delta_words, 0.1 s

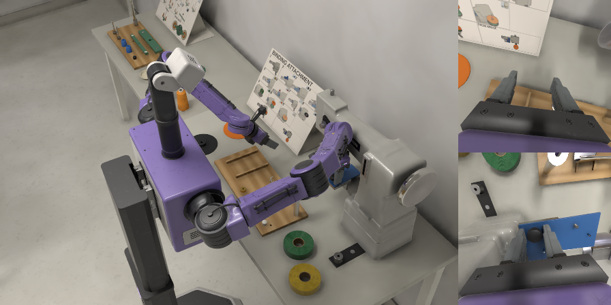R 284 1416 1294, 0 100 -1, -50 1 87, 35. L 68 1474 1561, 56 76 33, 51 -1 -86, 66. Base. Camera 1627, -4 70 71, 100 6 0

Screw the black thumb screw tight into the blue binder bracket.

R right 0 cw 3 L right 0 B500500500
